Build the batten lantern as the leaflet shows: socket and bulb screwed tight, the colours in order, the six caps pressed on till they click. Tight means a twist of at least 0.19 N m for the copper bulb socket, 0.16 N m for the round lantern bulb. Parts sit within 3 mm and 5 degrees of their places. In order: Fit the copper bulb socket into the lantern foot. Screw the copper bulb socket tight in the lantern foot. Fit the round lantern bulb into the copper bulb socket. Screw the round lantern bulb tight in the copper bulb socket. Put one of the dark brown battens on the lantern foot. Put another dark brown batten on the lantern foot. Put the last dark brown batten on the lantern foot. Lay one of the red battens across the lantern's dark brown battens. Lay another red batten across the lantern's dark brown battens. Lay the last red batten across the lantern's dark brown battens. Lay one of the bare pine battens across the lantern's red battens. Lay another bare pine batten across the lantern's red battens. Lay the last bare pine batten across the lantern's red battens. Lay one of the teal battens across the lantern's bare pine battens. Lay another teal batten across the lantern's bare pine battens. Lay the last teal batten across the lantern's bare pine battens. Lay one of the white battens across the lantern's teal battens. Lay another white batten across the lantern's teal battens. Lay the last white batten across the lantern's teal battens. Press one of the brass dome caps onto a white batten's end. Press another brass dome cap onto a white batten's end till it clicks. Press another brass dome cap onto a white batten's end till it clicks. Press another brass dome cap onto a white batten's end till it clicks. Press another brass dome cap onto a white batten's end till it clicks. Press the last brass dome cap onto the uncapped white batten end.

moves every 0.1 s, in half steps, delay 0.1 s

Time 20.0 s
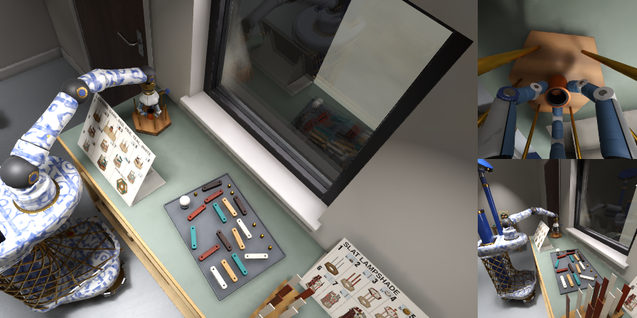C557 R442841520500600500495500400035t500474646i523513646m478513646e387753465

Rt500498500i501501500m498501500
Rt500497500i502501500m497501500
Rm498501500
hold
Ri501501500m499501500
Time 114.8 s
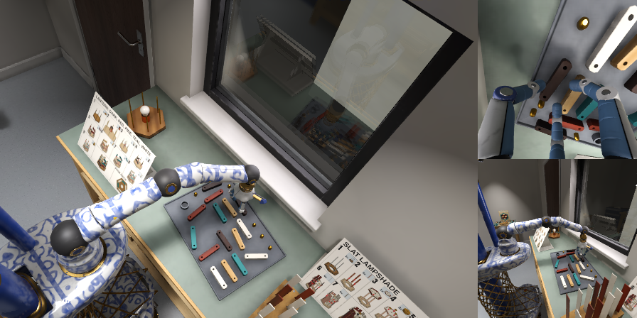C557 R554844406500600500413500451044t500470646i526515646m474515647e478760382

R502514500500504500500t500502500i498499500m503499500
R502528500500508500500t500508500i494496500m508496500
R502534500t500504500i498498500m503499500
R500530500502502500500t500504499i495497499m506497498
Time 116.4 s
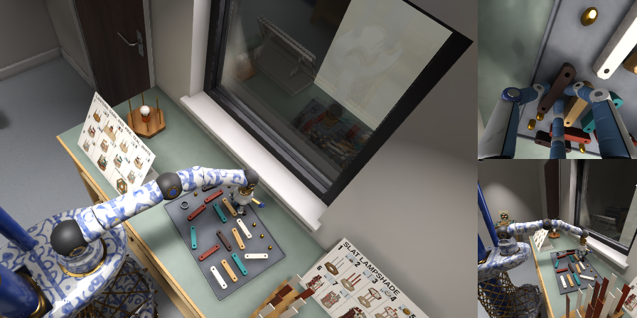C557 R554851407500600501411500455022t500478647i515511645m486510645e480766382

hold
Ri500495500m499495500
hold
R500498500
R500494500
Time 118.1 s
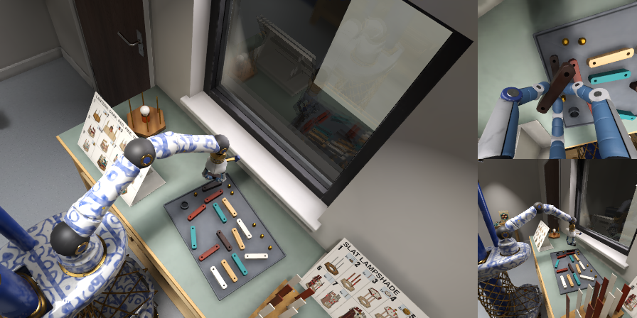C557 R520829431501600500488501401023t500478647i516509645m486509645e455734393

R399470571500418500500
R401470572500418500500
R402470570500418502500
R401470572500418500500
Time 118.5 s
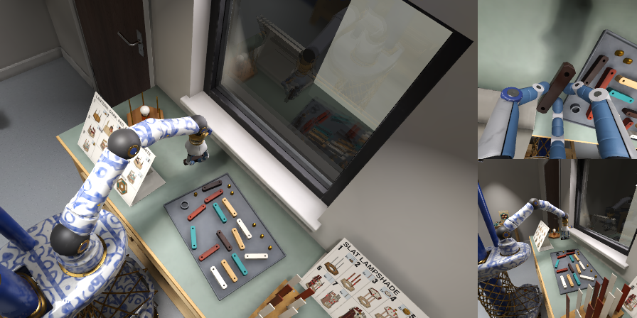C557 R498823447501600500550500413023t500478647i516509645m486509645e444727395

R399470571500418500500
R400470569500418502500
R402470570500418500500
R402472570500420500500
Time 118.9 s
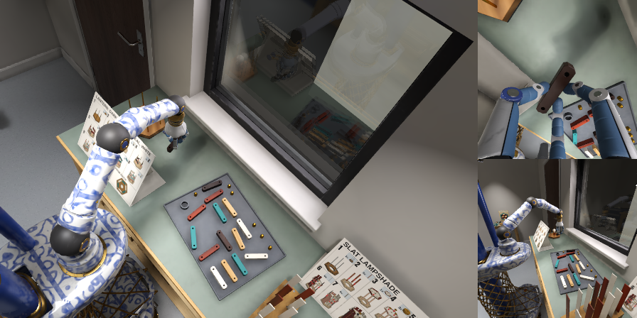C557 R476816463500600500592500460023t500478647i516509645m485509645e436725398

R407474567500424500500
R419480558500432502500
R445496538500456502500
R472512520502478500500
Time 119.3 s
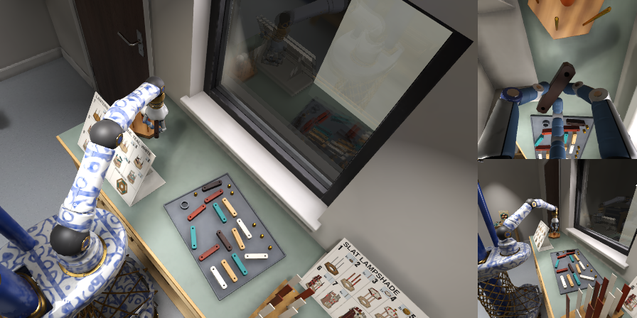C557 R456811478500600500598500517023t500478647i516509645m485509645e430729403

R490510508502492500500
hold
hold
hold
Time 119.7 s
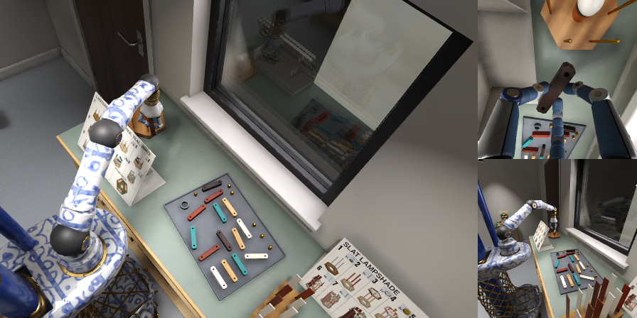C557 R452812481500600500596500527023t500477647i516509645m485509645e429731405

hold
hold
R502500499
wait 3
B500502500
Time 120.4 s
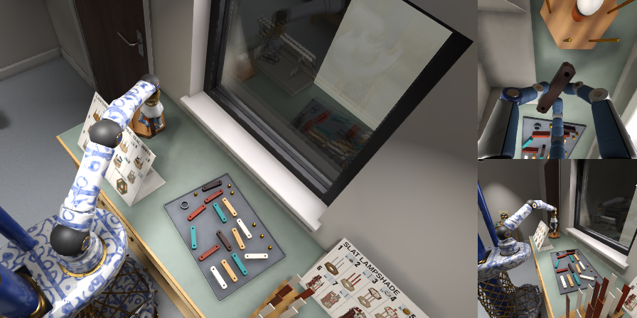C557 R452813481500600500596500527023t500477647i516509645m485509645e429731405

B500508500
B500517500
B501527500
B501534500
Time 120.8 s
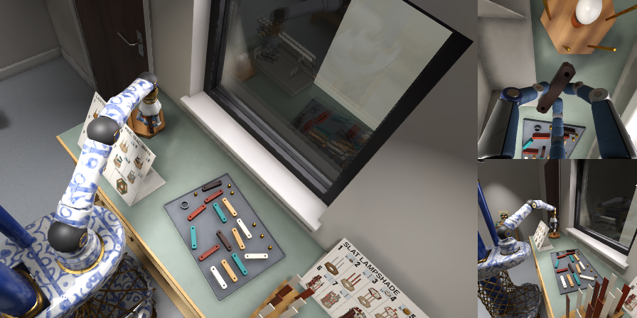C557 R449812485500600500596500527023t500477647i516509645m485509645e427731407

B501539500
B501542500
B501544500
B501544500
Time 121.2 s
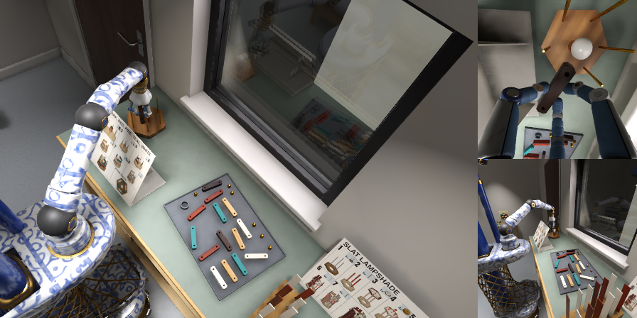C557 R437813498500600500596500527023t500477647i516509645m485509645e415731420

B501541500
B501536500
B500529500
B500521500
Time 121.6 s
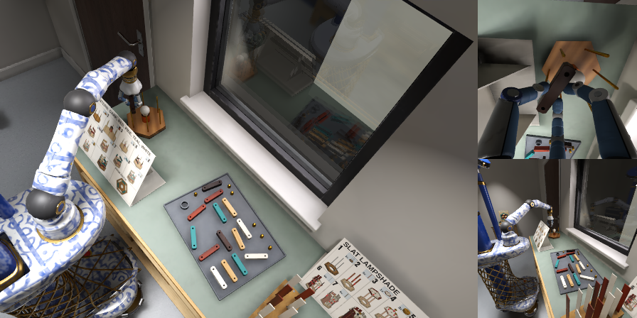C557 R425813510500600500596500527023t500477647i516509645m485509645e403731433

B500512500
hold
hold
hold
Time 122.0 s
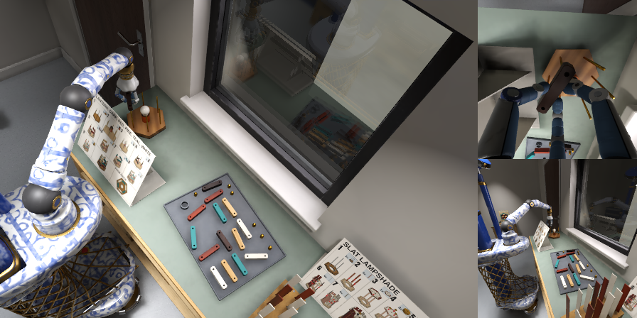C557 R422813513500600500596500527023t500477647i516509645m485509645e399731437

hold
hold
hold
R500512494
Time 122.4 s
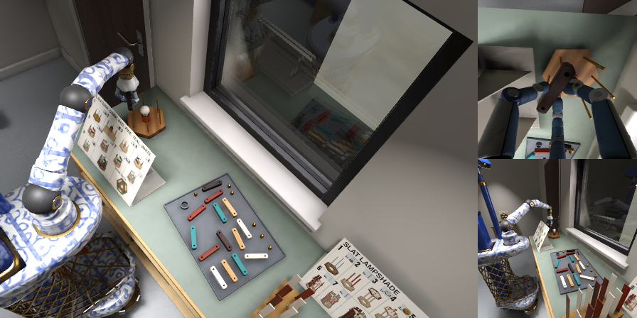C557 R422813513500600500596500527023t500477647i516509645m485509645e399731437

R500522492
R500520494
R499514498
R500512500
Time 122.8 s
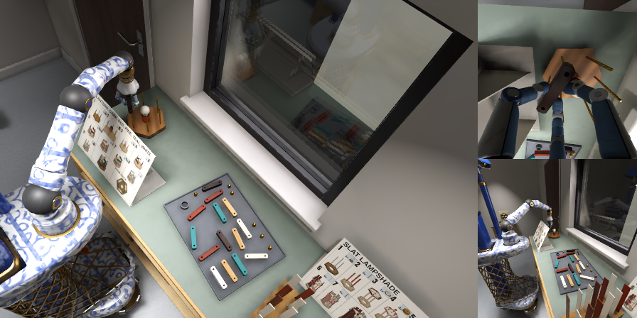C557 R422816512500600500596500527023t500478647i516509645m485509645e399731437

R500512500
R500508500
hold
hold
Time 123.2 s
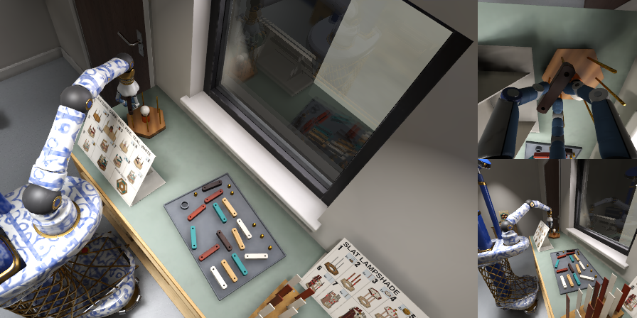C557 R422819512500600500596500527023t500478647i516509645m485509645e399731437

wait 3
R498500500
hold
hold
R498518500
R498540500
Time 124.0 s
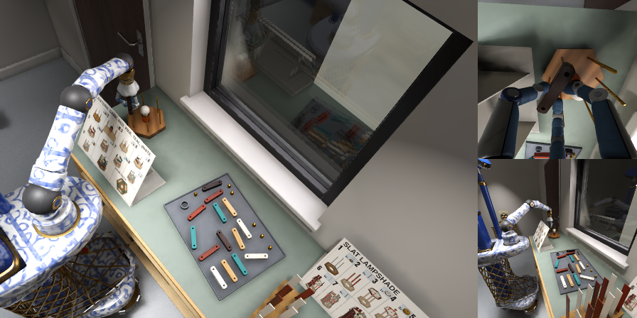C557 R422819512500600500596500527023t500478647i516509645m485509645e399731437

R500564500
R500578500
R500582502
R498578500
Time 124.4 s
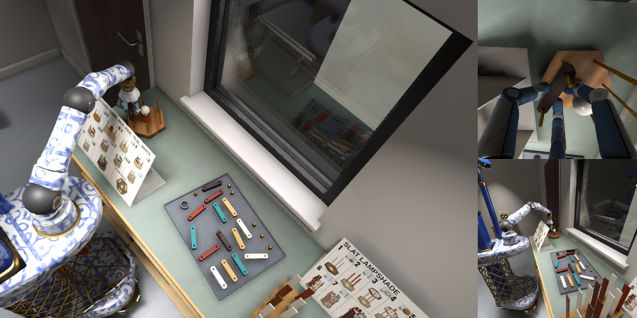C557 R422831512500600500596500527023t500478646i516510646m485509645e400737440

R498558500
R500538500
R500518500
hold
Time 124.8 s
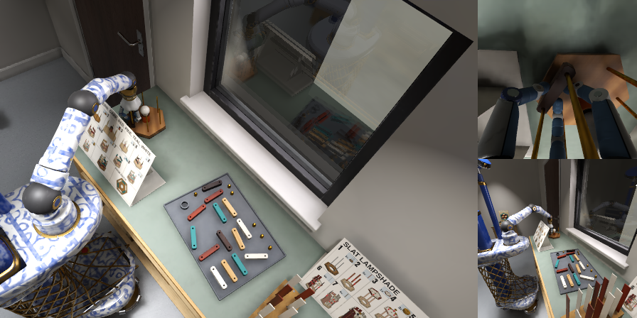C557 R422844512500600500596500527023t500478646i516510645m485509645e401743443

hold
Rt500506498i500497500m500497500
Rt500502499i500499500m500499500
Rt500499500i501500500m499500500
Rt500498500i502500500m499500500
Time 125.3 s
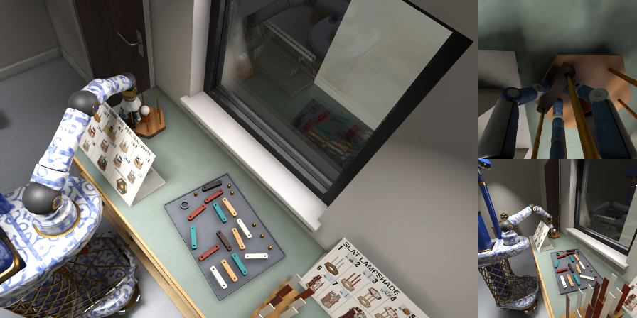C557 R422845512500600500596500527023t500478647i516510646m485510646e401743443

Rt500498500i502500500m498501500
Rt500498500i503501500m497501500
Rt500495500i507503500m492503500
Rt500495500i509504500m491504500
Rm493503501
